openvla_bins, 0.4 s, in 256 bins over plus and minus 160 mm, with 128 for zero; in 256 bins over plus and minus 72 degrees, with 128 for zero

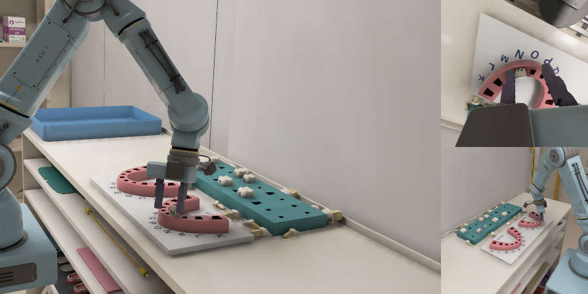R -90 125 1183, -12 99 0, -90 -11 42, 42. Base. Camera 471, 6 -97 -23

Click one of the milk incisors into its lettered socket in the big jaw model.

129 124 127 128 128 128 186 128 128 128
